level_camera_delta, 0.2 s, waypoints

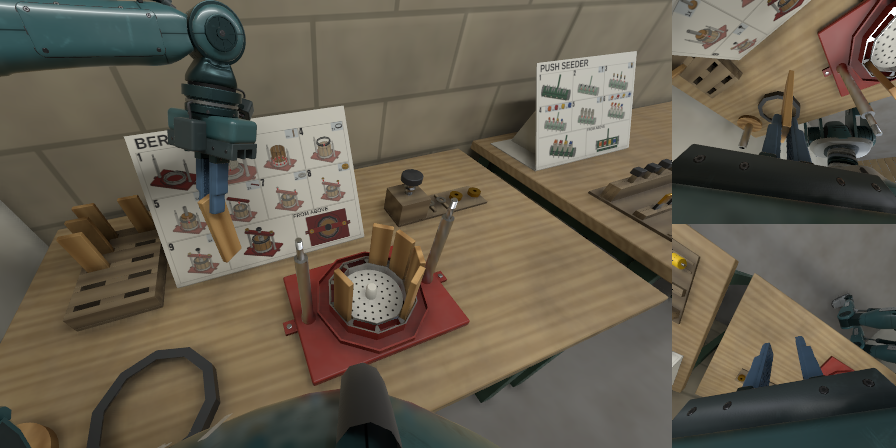R 526 208 302, 0 100 0, -39 0 -92, 33. L -179 255 317, -16 91 -38, 90 -2 -43, 9. Base. Head 5 43. Camera 492, 0 68 73, 100 0 0

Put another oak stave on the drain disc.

R500500500 L556493502500482500491
